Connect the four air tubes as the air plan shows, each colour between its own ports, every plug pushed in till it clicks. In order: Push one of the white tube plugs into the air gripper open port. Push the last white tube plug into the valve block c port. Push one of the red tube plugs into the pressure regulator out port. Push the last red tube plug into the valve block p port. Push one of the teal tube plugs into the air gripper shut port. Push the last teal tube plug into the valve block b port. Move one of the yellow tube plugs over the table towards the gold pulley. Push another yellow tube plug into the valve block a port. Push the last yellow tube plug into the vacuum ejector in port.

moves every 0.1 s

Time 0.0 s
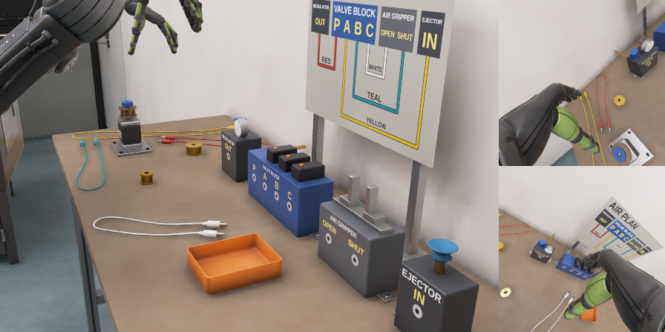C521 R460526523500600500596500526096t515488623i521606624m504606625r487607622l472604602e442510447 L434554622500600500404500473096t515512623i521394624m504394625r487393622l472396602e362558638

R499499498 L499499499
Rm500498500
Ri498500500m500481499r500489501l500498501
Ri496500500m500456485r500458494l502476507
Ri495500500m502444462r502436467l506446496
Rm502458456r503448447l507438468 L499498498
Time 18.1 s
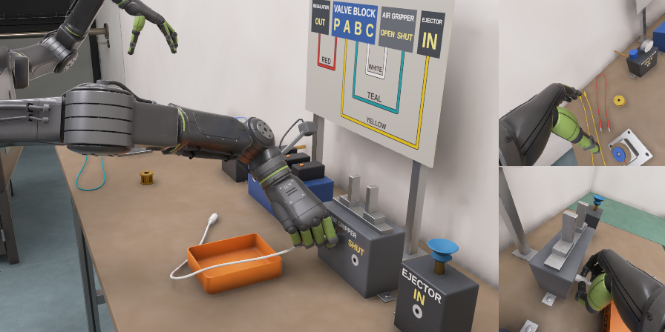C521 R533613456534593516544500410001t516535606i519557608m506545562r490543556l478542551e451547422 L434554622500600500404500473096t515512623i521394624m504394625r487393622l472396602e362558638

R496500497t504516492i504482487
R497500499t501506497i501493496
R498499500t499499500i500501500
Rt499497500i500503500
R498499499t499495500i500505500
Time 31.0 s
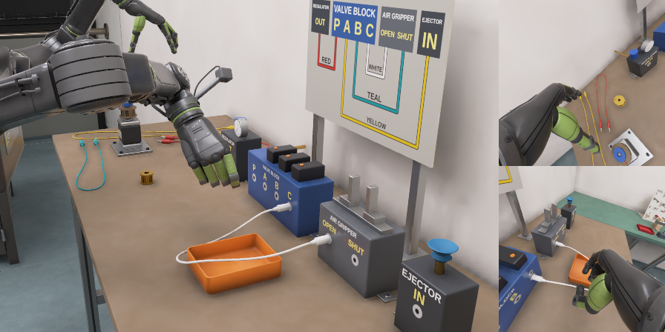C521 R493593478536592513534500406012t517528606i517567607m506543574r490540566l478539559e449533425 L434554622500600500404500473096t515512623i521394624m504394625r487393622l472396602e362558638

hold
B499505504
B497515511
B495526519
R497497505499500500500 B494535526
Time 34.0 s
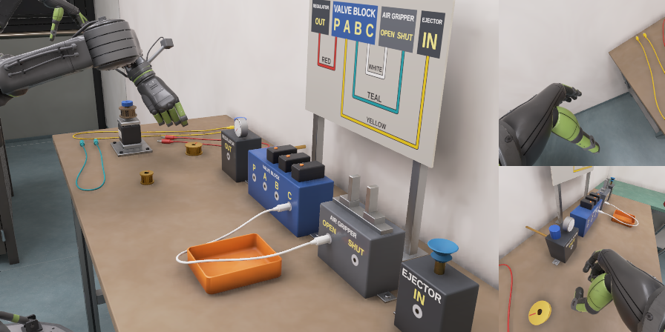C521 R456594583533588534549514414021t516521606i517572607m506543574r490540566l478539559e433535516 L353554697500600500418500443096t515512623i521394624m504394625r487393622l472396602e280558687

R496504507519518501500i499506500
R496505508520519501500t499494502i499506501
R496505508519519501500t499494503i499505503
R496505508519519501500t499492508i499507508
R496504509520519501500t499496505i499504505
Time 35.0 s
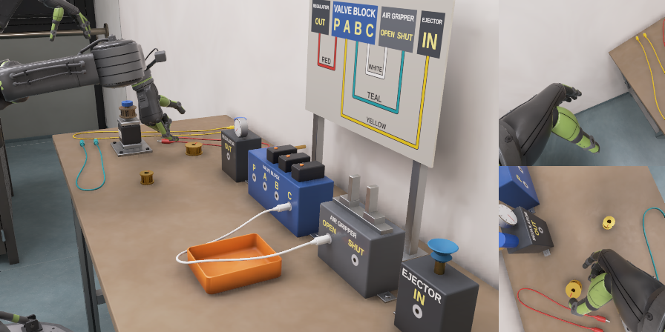C521 R453598594563560549482573434046t515505622i515589622m506543574r490540566l478539559e435544517 L353554697500600500418500443096t515512623i521394624m504394625r487393622l472396602e280558687

R495500510515522507500i500500501
R496500510515522508500
R497500511515521507500
R497499511514521507500
R496499510514521508500
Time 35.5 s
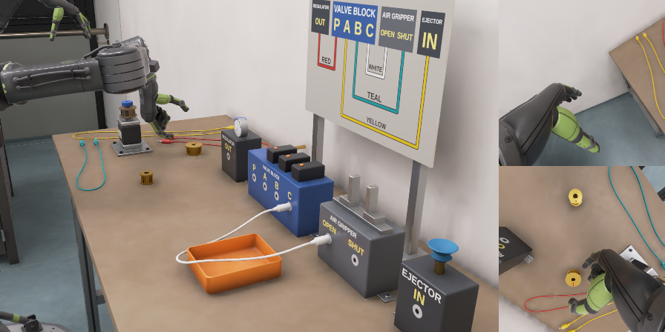C521 R452598600572558538453581466046t515505622i515589623m506543574r490540566l478539559e436548520 L353554697500600500418500443096t515512623i521394624m504394625r487393622l472396602e280558687

R497499510514522508500
R497499510514522508500
R497498511512522510500
R497498511511522511500
R498498511510522511500e500502506
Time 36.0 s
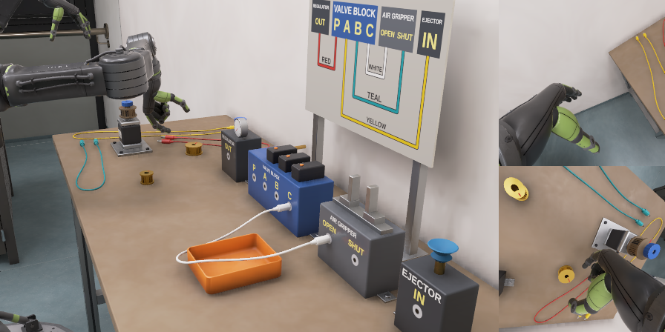C521 R450598606573565519432572514046t515505622i515588623m506543574r490540566l478539559e436551524 L353554697500600500418500443096t515512623i521394624m504394625r487393622l472396602e280558687

R498498511510522512500e500503507
R498497511509522513500e500504507
R499498510509522514500e500505507 Le501502501
R500498510509522514500e500505506
R499499510508521514500e500507506 Le502502501
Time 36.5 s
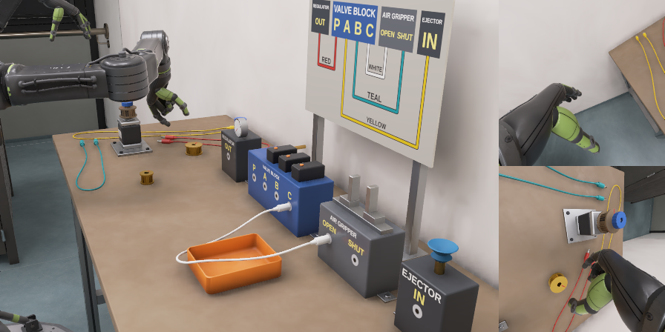C521 R449598612559581502431548554046t515505622i515588623m506543574r490540566l478539559e436553527 L353554697500600500418500443096t515512623i521394624m504394625r487393622l472396602e279558687

R499497510508521514500e499504505
R499499509507521515500 Le502501501
R500496510507522515500
R500496511506521515500
R500501509504520517500
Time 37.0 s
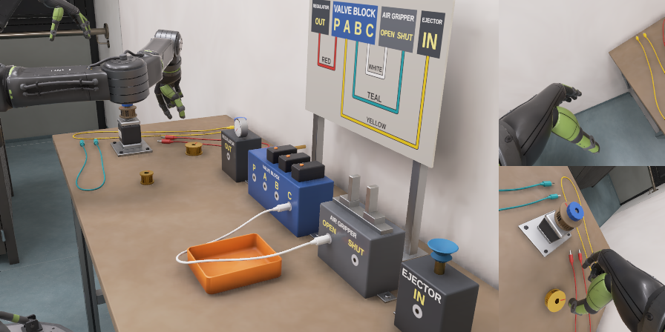C521 R448598618532595494448523583046t515505622i515588623m506543574r490540566l478539559e435555530 L353554697500600500418500443096t515512623i521394624m504394625r487393622l472396602e279558687

R500499510504520518500
R500498509503520519500
R500498509502519519500
R501500509502519519500
R501501509502519519500
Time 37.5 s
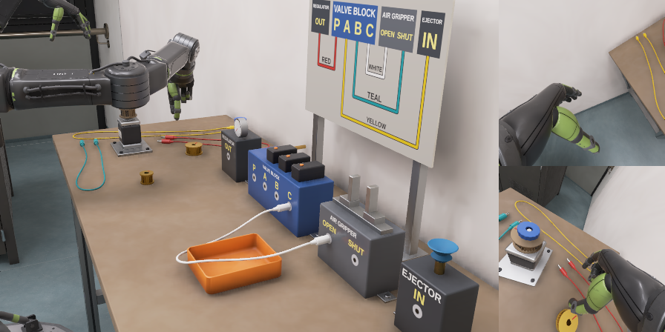C521 R447598624493600493478505597046t515505622i515588623m506543574r490540566l478539559e435559534 L353554697500600500418500443096t515512623i521394624m504394625r487393622l472396602e279558687

R501508508502518519500
R500516508502518519500
R500524507501517517500
R500527505501514514500
R500523503501510510500
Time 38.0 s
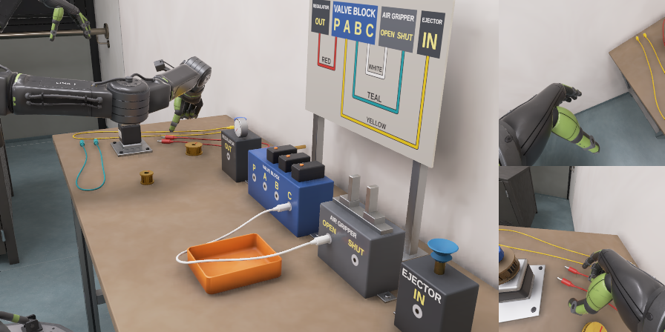C521 R446609629461592502507501600046t515505622i515588623m506543574r490540566l478539559e434568535 L353554697500600500418500443096t515512623i521394624m504394625r487393622l472396602e279558687

R500516502501507506500
R499507500
R499502499
R500500498500500500500
R500499498
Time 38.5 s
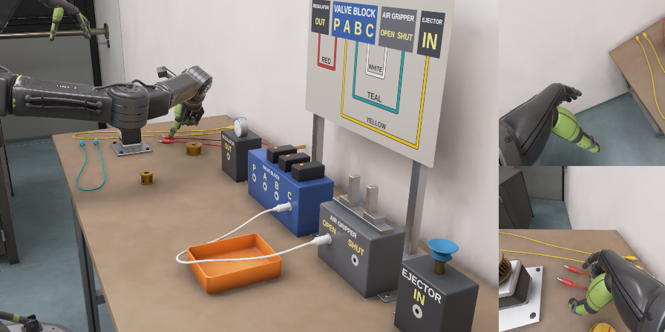C521 R446613629458591505512501599046t515505622i515588623m506543574r490540566l478539559e433571535 L353554697500600500418500443096t515512623i521394624m504394625r487393622l472396602e279558687

R498499498
R493502495
R488506490
R485510487501501500500
R484513487
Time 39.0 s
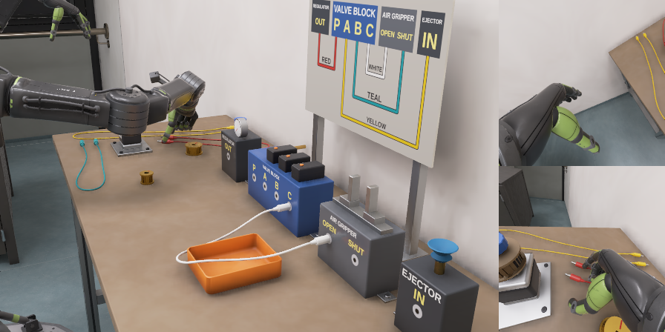C521 R442615626458591505512500599046t515505622i515588623m506543574r490540566l478539559e434572529 L353554697500600500418500443096t515512623i521394624m504394625r487393622l472396602e279558687

R489514491
R496512497
R500508504
R501502510
R501499512t497501500 L499499499
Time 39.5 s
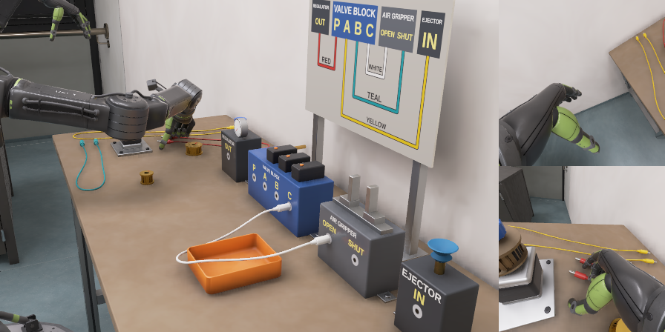C521 R439621627458590505513500599047t516504622i515588623m506543574r490540566l478539559e434575529 L353554697500600500418500443096t515512623i521394624m504394625r487393622l472396602e279558687

R501499511
R501499506t496501500
hold
hold
Rt501502499i500497495
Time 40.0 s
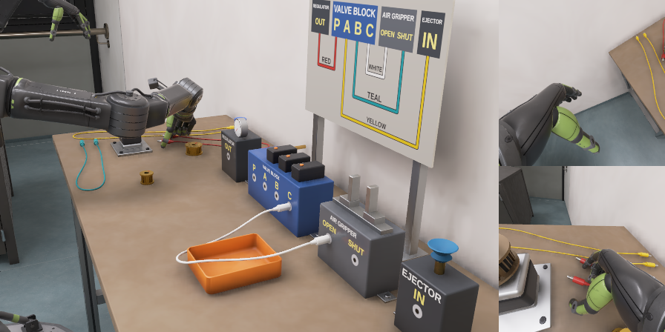C521 R440621630458590505513500599046t513505622i515588623m506543574r490540566l478539559e433575533 L353554697500600500418500443096t515512623i521394624m504394625r487393622l472396602e279558687

Rt502509492i501489484
Rt502512485i501489485
R499499499t502511486i501492490
Rt501505492
hold
R499500499t500502499
